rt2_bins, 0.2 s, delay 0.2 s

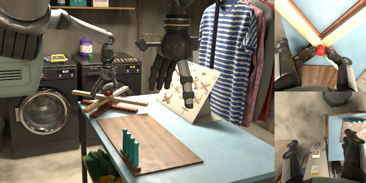R 415 -336 379, 0 0 -100, 0 100 0, 126, tips 0 -75 145, 23 74 147, 0 74 147, -23 74 147. L 524 601 91, 1 -1 -100, 100 1 1, 18, tips 0 20 144, 23 -90 139, 0 -16 146, -23 -91 138. Base. Camera 82 -922 580, 36 89 -29, 93 -37 2

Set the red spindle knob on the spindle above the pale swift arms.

0 128 128 128 128 128 128 0 128 128 128 128 128 128 128 128 128 128 128 128 128 128 129 128 128 128 248 128 128 128 128 126 127 128 128 128 128 131 130 128 128 128
